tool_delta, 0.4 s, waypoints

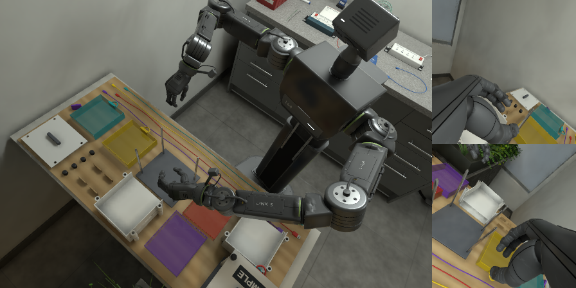R -36 741 608, -1 100 0, -68 0 -73, 22, tips 13 22 104, 20 56 105, 5 56 105, -8 34 56, -18 33 50. L -41 737 326, -40 42 81, 90 0 44, 26, tips 13 -20 104, 20 -59 105, 5 -59 106, -9 -34 55, -18 -33 50. Base. Camera 1010, 12 85 51, 99 -14 0

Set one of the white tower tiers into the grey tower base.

R500500512500500500499t500499500i500499500m500500499r500500500l500500500 L489500505500500500501t500500500i500500501m500500500r500500500l501500499 B500500500
